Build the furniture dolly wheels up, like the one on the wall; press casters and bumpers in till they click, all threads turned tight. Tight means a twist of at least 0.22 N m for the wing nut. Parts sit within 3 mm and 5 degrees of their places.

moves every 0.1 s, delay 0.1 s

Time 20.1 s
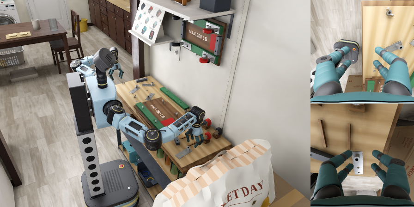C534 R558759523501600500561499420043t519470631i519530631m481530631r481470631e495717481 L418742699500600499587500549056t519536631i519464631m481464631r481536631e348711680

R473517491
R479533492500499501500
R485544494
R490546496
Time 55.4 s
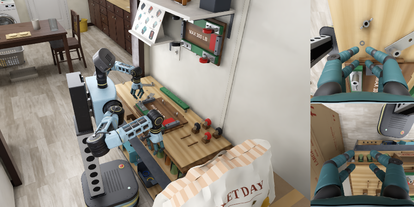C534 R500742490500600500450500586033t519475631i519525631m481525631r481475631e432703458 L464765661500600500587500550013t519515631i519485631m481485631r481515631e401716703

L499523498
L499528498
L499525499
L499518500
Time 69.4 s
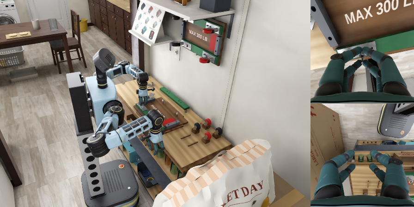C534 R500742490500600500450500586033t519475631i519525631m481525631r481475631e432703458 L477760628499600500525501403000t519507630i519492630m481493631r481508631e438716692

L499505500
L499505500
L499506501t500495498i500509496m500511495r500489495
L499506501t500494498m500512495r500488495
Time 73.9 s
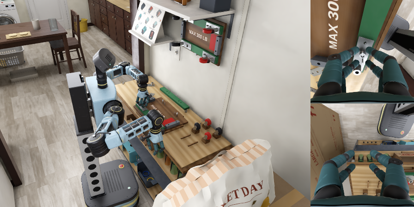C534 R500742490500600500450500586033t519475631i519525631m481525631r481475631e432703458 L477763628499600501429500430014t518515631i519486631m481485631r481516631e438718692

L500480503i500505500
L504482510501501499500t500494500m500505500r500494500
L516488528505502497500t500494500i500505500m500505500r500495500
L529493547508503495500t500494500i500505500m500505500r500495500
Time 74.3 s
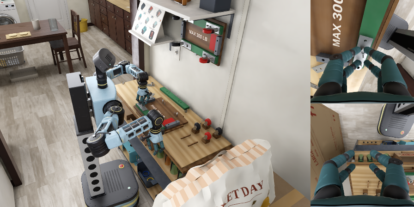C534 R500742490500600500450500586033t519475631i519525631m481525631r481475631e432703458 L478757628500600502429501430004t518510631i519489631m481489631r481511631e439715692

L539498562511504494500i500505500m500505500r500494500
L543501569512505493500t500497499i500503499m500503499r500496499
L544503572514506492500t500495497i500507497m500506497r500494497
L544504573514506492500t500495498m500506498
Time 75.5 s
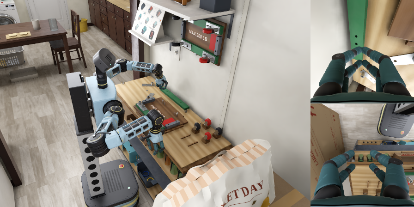C534 R500742490501600500450500586033t519475631i519525631m481525631r481475631e432703458 L518759690524590535424540449000t518505631i519493631m481494631r481506631e433714695

L512502522505502496500
L506501510
hold
Lm500504498
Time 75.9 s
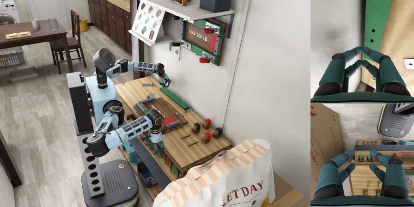C534 R500742490500600500450500586033t519475631i519525631m481525631r481475631e432703458 L525760700529587540424546454000t518505631i519493631m481494631r481506631e434714695

Lt500497499r500496498
hold
Li500504498
L499503500m500504498
L499515500t500498499
L499527499
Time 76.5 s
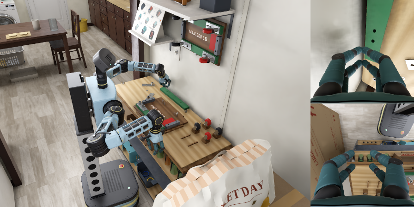C534 R500742490500600500450500586033t519475631i519525631m481525631r481475631e432703458 L525761700530587541425547454000t518505631i519493631m481494631r481507631e434714695

L500529499i500504498m500504498r500496498
L499523499t500498498
L499514500
L498508500499500500500
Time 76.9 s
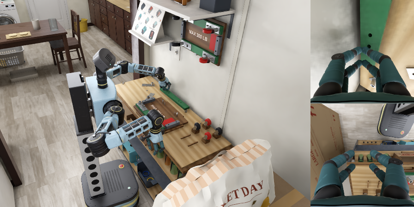C534 R500742490500600500450500586033t519475631i519525631m481525631r481475631e432703458 L525769700529587541425547454000t518506631i519493631m481494631r481506631e434717694

L499504500
L499502500
L498501500m500503498
L497501499
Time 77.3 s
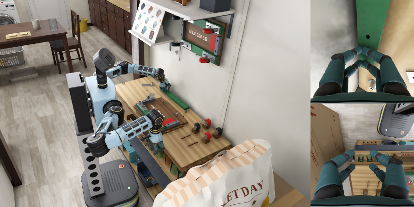C534 R500742490501600500450500586033t519475631i519525631m481525631r481475631e432703458 L525771700529587540425547454000t518505630i519493631m481494631r481506631e434718694

L495501498t500496499i500508496m500508496r500492496
L493501497t500499500i500503498m500504498r500497498
L490500495
L487500494
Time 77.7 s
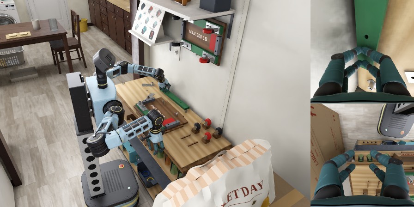C534 R500742490500600500450500586033t519475631i519525631m481525631r481475631e432703458 L524771699530587540425547454000t518505630i519492631m481494630r481506630e433718695

L486500493m500503499
L485500493t500501500
L486500493
L487500493
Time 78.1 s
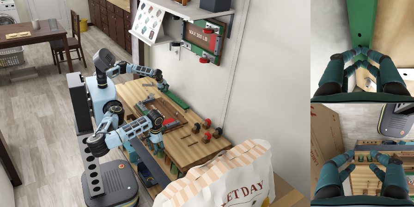C534 R500742490500600500450500586033t519475631i519525631m481525631r481475631e432703458 L520771697530587540425547454000t518504630i519491631m481494630r481507630e430718696

L491500495t500497498i500508496m500508496r500492496
Lt500491495i500516491m500516491r500484491
Lt500497498i500506497m500506497r500494497
Lt500501500i500501499m500502499r500498499
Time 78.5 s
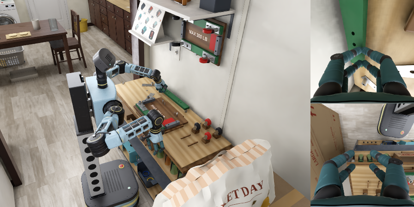C534 R500742490500600500450500586033t519475631i519525631m481525631r481475631e432703458 L517771695530587540425547454000t518505629i519493629m481494630r481506630e428718697

Lm500501499
Lt500505502i500494502m500495501r500505501
L499498500t500503501i500497501m500499501r500501501
L501494501t500501501i500498501m500499501r500501501
L501489501m500501501
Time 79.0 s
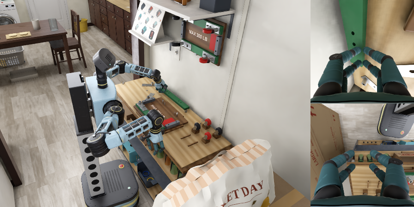C534 R500742490500600500450500586033t519475631i519525631m481525631r481475631e432703458 L517771695529587540425547454003t518509631i519490630m481491631r481509631e428718697

L501484501t500500501i500499500m500500501r500501500
L500482500499500501500t500516500i500485500m500483500r500517500
L501483499497499502500t500528500i500474501m500472500r500528500
L504488495489497508500t500526499i500475500m500473499r500527500
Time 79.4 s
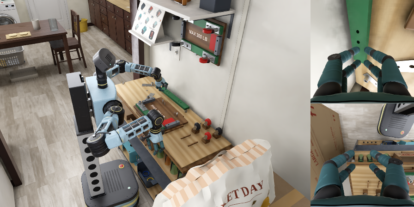C534 R500742490500600500450500586033t519475631i519525631m481525631r481475631e432703458 L517766695529587539424546453017t518517632i519483631m481485632r481516631e428717697

L511493488476494516500
L514498483468492521500t500506500
L516501480466492521500i500497500r500503500
L511502484473494515500t500500501m500499500r500501500
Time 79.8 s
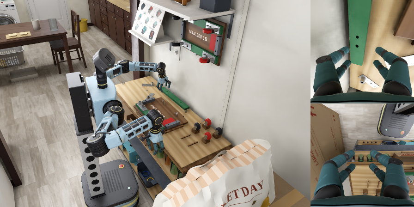C534 R500742490501600500450500586033t519475631i519525631m481525631r481475631e432703458 L520764692511598518422520440059t518538631i519463631m481463631r481537631e437715693

L506501490t500499500
L501500496493498503500i500501500r500499500
Li500501500
hold
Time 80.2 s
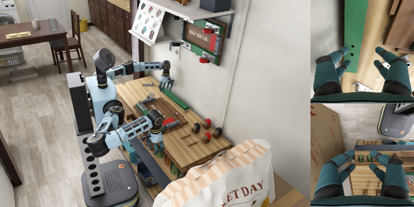C534 R500742490500600500450500586033t519475631i519525631m481525631r481475631e432703458 L523765688500600500424500435058t518537631i519462631m481462631r481537631e446715686

Lm500501500
L499499502502501499500t500495500i500505500m500505500r500495500
L499496508509503495500
L500493515518505489500t500495500i500505500m500505500r500495500
L501491522525506484500t500495500i500505500m500505500r500495500
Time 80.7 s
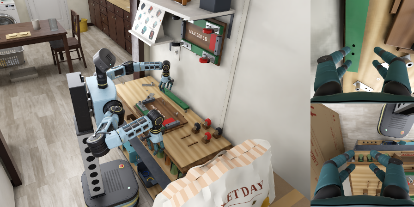C534 R500742490500600500450500586033t519475631i519525631m481525631r481475631e432703458 L523764689503600504423505436050t518533631i519466631m481466631r481534631e445715686

L502490525529507482500t500495500i500505500m500505500r500495500
L502491524527507482500t500495500i500505500m500505500r500495500
L502492520523506485500t500495500i500505500m500505500r500495500
L501495513515504490500t500495500i500505500m500505500r500495500
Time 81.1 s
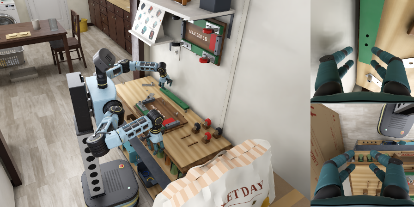C534 R500742490500600500450500586033t519475631i519525631m481525631r481475631e432703458 L524761697523592532423537448040t518527631i519471631m481471631r481528631e437714693

Lt500495500i500505500m500505500r500495500
Lt500495500i500505500m500505500r500495500
Lt500495500i500505500m500505500r500495500
Lt500495500i500505500m500505500r500495500
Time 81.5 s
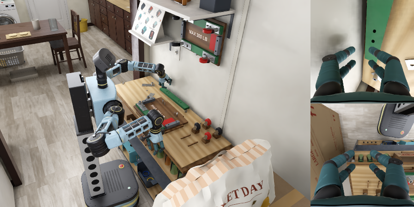C534 R500742490500600500450500586033t519475631i519525631m481525631r481475631e432703458 L525760700529587540424547454028t518521631i519477631m481477631r481523631e434714695

Lt500495500i500505500m500505500r500495500
Lt500495500i500505500m500505500r500495500
Lt500495500i500505500m500505500r500495500
Lt500495500i500505500m500505500r500495500
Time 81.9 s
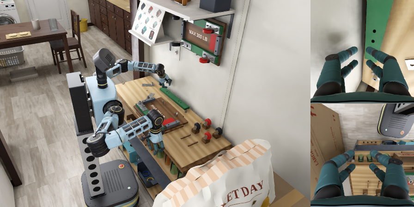C534 R500742490500600500450500586033t519475631i519525631m481525631r481475631e432703458 L525760700529587540424547454016t518515631i519483631m481482631r481517631e434714695

Lt500495500i500505500m500505500r500495500
Lt500495500i500505500m500505500r500495500
Lt500495500i500505500m500505500r500495500
Lt500495500i500505500m500505500r500495500
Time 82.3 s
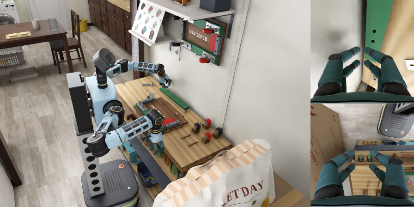C534 R500742490500600500450500586033t519475631i519525631m481525631r481475631e432703458 L525760700529587540424547454004t518509631i519488631m481488631r481512631e434714695

Lt500496500i500505500m500505500r500495500
L499502500i500505500m500505500r500495500
L499514500t500498499i500502499m500501499r500498499
L499526500t500495498i500506498m500505498r500494498
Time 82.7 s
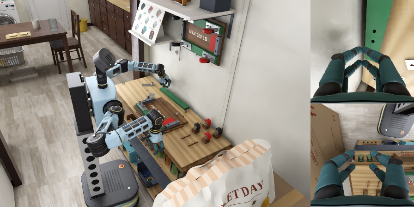C534 R500742490500600500450500586033t519475631i519525631m481525631r481475631e432703458 L525761700529587540424547454000t518506632i519492632m481493631r481507632e434714695

L499529500i500507497r500494497
L499524500m500505498r500495498
L498515500
L498509500
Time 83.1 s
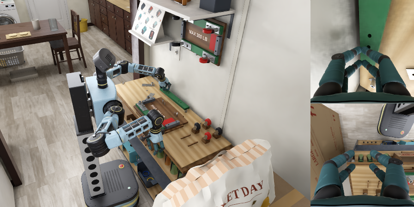C534 R500742490500600500450500586033t519475631i519525631m481525631r481475631e432703458 L525769700529587540424547454000t518504631i519492632m481493631r481506631e434717694

hold
hold
L498502500t500498498i500506497
L497501499t500498499i500506497
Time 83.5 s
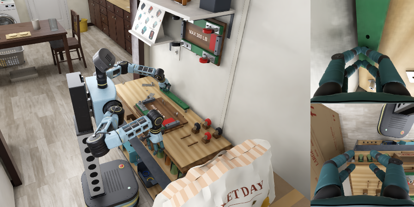C534 R500742490501600500450500586033t519475631i519525631m481525631r481475631e432703458 L525771700530587541425547454000t518503631i519492632m481493631r481506631e434718694

L495501498i500506497
L493501496t500499499i500505497
L490501495
L488500494i500505498
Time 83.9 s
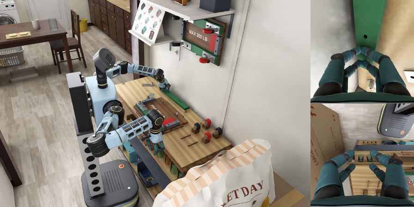C534 R500742490500600500450500586033t519475631i519525631m481525631r481475631e432703458 L524771699530587540424547454000t518504630i519492631m481493631r481506631e433718695

L486500493r500496498
L486500493t500499500m500504498
L486500493i500505498
L486500493t500500499
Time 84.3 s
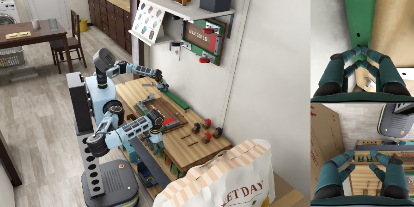C534 R500742490500600500450500586033t519475631i519525631m481525631r481475631e432703458 L520771697530586540425547454000t518503630i519491631m481493631r481506631e430718696

L490500495500500500500t500500499
hold
L497500499
hold
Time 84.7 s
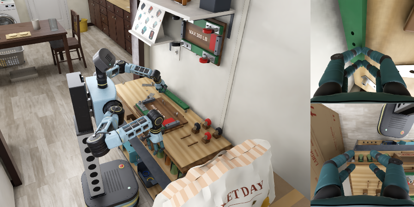C534 R500742490500600500450500586033t519475631i519525631m481525631r481475631e432703458 L517771695530586541425547454000t518505630i519492630m481493631r481506631e428718697

hold
L499499500r500497498
hold
hold
L500499500
Lm500503499
hold
L499499500
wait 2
L500496501
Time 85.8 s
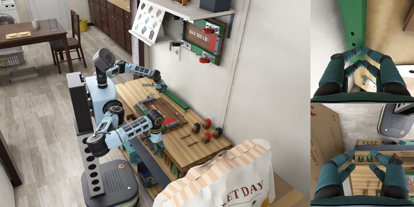C534 R500742490500600500450500586033t519475631i519525631m481525631r481475631e432703458 L517771695530587541425547454000t518505630i519492630m481493630r481506630e428718697

L501492501
L501486501
L501483501t500499500i500503499
L501483500498499501500t500507501i500495500m500495500r500505500
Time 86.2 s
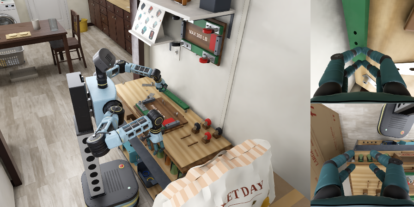C534 R500742490500600500450500586033t519475631i519525631m481525631r481475631e432703458 L517768695530586541424547454000t518505630i519492630m481493630r481506630e428717697

L502485498494498503500t500523503i500479502m500480502r500520502
L507489492483495511500t500532501i500470501m500471501r500530501
L512495485472493518500i500474500m500474500r500527500
L515499481466492521500
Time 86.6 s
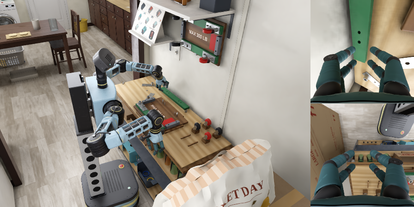C534 R500742490501600500450500586033t519475631i519525631m481525631r481475631e432703458 L518764694523592533423538448042t518530632i519472632m481473632r481526632e431715696

L514501481468492520500t500504499r500507499
L509501486477495513500i500498500
Lm500499500
hold
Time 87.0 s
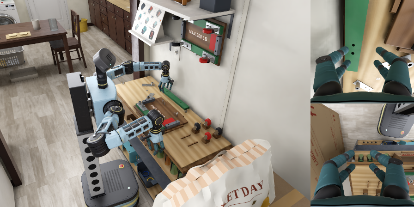C534 R500742490500600500450500586033t519475631i519525631m481525631r481475631e432703458 L523765688501600502424502435060t518538631i519462631m481462631r481537631e445715687

Lt500499500i500501500
Lm500501500
hold
hold
L500497508508502495500t500495500i500505500m500505500r500495500
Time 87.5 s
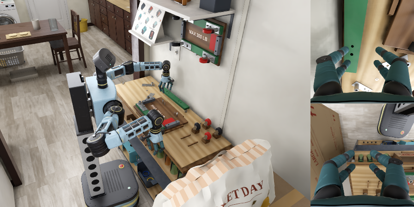C534 R500742490500600500450500586033t519475631i519525631m481525631r481475631e432703458 L523765687500600500424500435059t518537631i519462631m481463631r481537631e446715686

L501494515517504490500
L502492523525506485500t500495500i500505500m500505500r500495500
L502491526529507482500t500495500i500505500m500505500r500495500
L502491525528507482500t500495500i500505500m500505500r500495500
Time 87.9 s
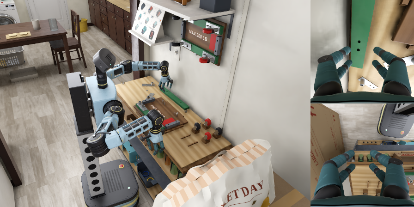C534 R500742490500600500450500586033t519475631i519525631m481525631r481475631e432703458 L524763692511598518422520440049t518532631i519467631m481467631r481533631e442714689

L502493521524506484500t500495500i500505500m500505500r500495500
L501495514516504490500t500495500i500506500m500505500r500495500
L500497507t500495500i500506500m500505500r500495500
L499498502503501498500t500495500i500506500m500506500r500495500
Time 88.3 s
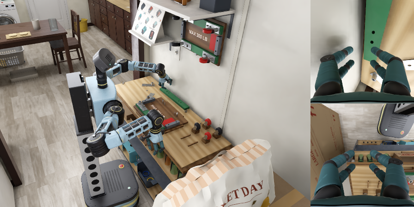C534 R500742490500600500450500586033t519475631i519525631m481525631r481475631e432703458 L525761699528587540424546453037t518526631i519473631m481473631r481527631e435713694

Lt500495500i500506500m500506500r500495500
L499499500t500495500i500506500m500506500r500495500
Lt500495500i500506500m500506500r500495500
Lt500495500i500506500m500506500r500495500
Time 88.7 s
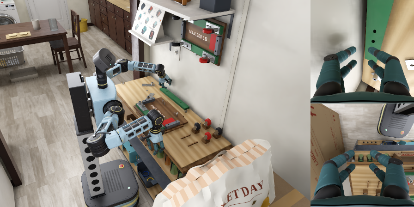C534 R500742490500600500450500586033t519475631i519525631m481525631r481475631e432703458 L525760700529586541425547454024t518520631i519480631m481479631r481522631e434713695

Lt500495500i500506500m500506500r500495500
Lt500495500i500506500m500506500r500495500
Lt500495500i500506500m500506500r500495500
Lt500495500i500506500m500506500r500495500
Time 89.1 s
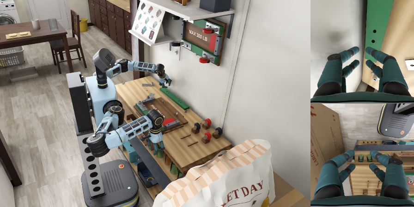C534 R500742490500600500450500586033t519475631i519525631m481525631r481475631e432703458 L525760700529586541425547454012t518514631i519486631m481486631r481516631e434713695

Lt500495500i500506500m500506500r500495500
Lt500495500i500506500m500506500r500495500
Lt500495500i500506500m500506500r500495500
L499501500t500495500r500495500
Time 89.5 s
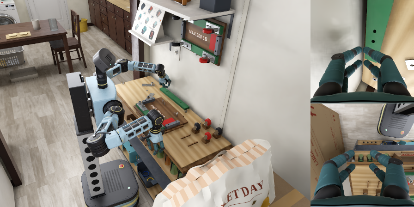C534 R500742490500600500450500586033t519475631i519525631m481525631r481475631e432703458 L525760700529586541425547454000t518508631i519493632m481493631r481511631e434713695

L498511500i500503499r500495500
L498525500t500497499i500505498m500504499r500497499
L498530500499500500500t500496498i500506497m500505498r500495498
L498526500r500496498
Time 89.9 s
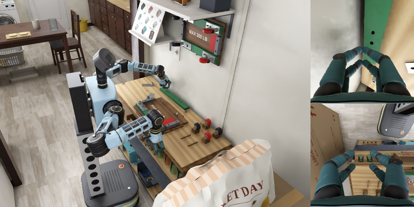C534 R500742490500600500450500586033t519475631i519525631m481525631r481475631e432703458 L525765700529586541425547454000t518506632i519493632m481495632r481508632e434714695

L499516500t500496498i500507497r500495498
L499510500t500495498m500505497
L499505500m500506497r500495498
Lt500496498i500507497r500494498
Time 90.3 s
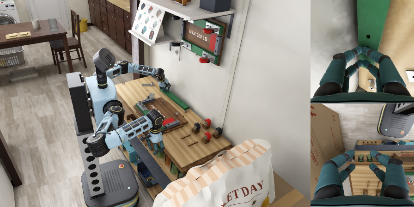C534 R500742490500600500450500586033t519475631i519525631m481525631r481475631e432703458 L525770700529587540425547454000t518505631i519493632m481495631r481508631e434717694

L498502500
L497502499
L496501498t501498499i500507497
L493501497r500495497
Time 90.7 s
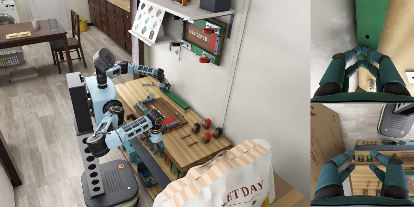C534 R500742490500600500450500586033t519475631i519525631m481525631r481475631e432703458 L524771699530587540425547454000t518504630i519492632m481495631r481508632e434717695

L490501495t500499499
L488500494
L486500493t500499499i500506497m500505498r500495498
L486501493
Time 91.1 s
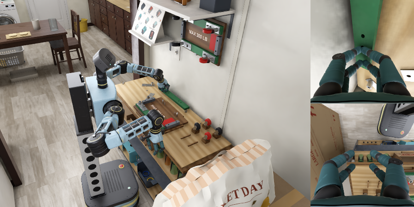C534 R500742490500600500450500586033t519475631i519525631m481525631r481475631e432703458 L522771698530587540425547454000t518504630i519493632m481495631r481508631e432717695

L485501493
L486501493r500495498
L489501494t500500499i500505497
L493501497m500504497r500496498
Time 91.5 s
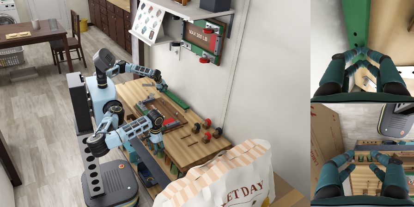C534 R500742490500600500450500586033t519475631i519525631m481525631r481475631e432703458 L518771695530587540425547454000t519505630i519493632m481495631r481508631e429717697

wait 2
Lm500504498
hold
L499498500
L500495501
L501490501
